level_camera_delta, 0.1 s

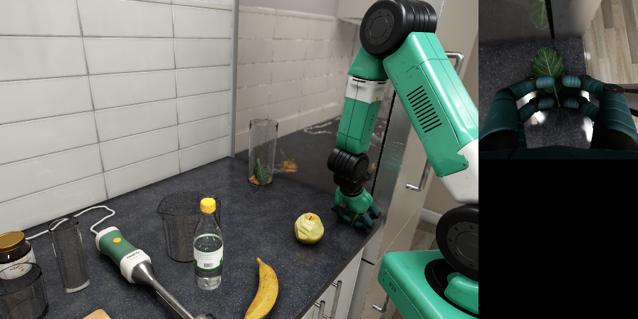R 363 498 754, 37 86 34, 68 0 -73, 9, tips 18 -12 130, 18 13 130, -18 14 130, -18 -14 130. Camera 507, 1 39 92, 100 -3 0

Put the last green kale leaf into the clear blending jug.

R500501500500500500494t500502500i500496500m500496500r500504500
